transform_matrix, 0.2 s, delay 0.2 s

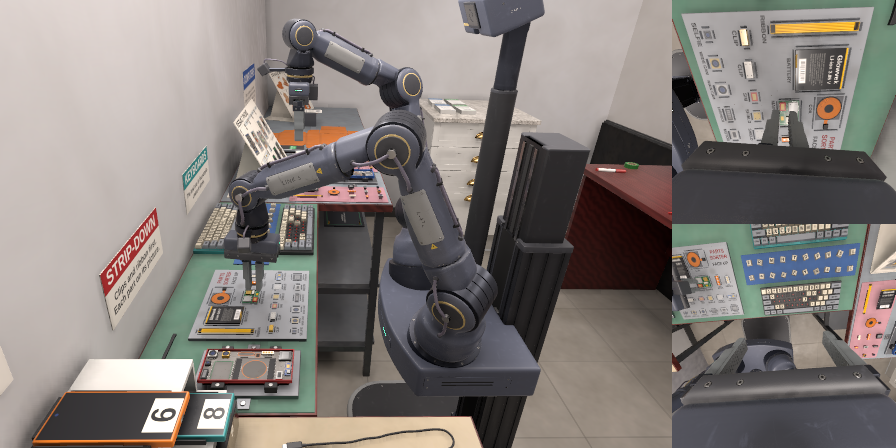R 395 -207 324, 0 0 -100, 0 -100 0, 110. L 487 85 50, 2 1 -100, 99 -13 1, 12. Base. Camera 355 907 604, -5 -90 -44, -100 4 3
right matrix: 1.000 -0.001 -0.002 0.395 -0.001 -1.000 0.001 -0.207 -0.002 -0.001 -1.000 0.324; gripper: 0.110
left matrix: 0.125 0.992 0.017 0.487 0.992 -0.125 0.013 0.085 0.015 0.015 -1.000 0.050; gripper: 0.012
base: 0.000 0.000 0.000

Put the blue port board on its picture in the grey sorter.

right matrix: 1.000 -0.001 0.000 0.395 -0.001 -1.000 0.001 -0.207 0.000 -0.001 -1.000 0.325
left matrix: 0.580 0.811 0.077 0.459 0.811 -0.583 0.037 0.169 0.075 0.041 -0.996 0.059
